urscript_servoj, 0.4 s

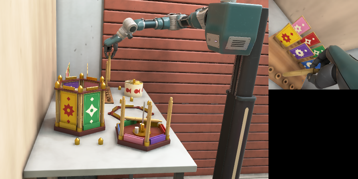R joints 54 78 -62 102 53 -54 22, 549 -420 241, 4 -26 -96, 99 10 1, 3, tips 15 34 124, 17 59 125, 7 44 65, -10 42 57, -22 41 52. Torso joints 776. Base. Camera 666 1198 514, -17 -95 -28, -99 15 7
servoj([0.9489, 1.3656, -1.0798, 1.7870, 0.9317, -0.9383, 0.3875])
rq_move(248)
set_thumb([0.015, 0.034, 0.124])
set_index([0.017, 0.059, 0.125])
set_middle([0.007, 0.044, 0.065])
set_ring([-0.010, 0.042, 0.057])
set_little([-0.022, 0.041, 0.052])
set_torso([0.776])
set_base([0.000, 0.000, 0.0000])

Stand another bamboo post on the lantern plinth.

servoj([1.0092, 1.2797, -1.1195, 1.9467, 0.9190, -0.9999, 0.3655])
rq_move(255)
set_thumb([0.017, 0.050, 0.119])
set_index([0.018, 0.045, 0.120])
set_middle([0.007, 0.044, 0.063])
set_little([-0.022, 0.041, 0.051])
set_torso([0.778])
set_base([0.000, 0.000, -0.0001])
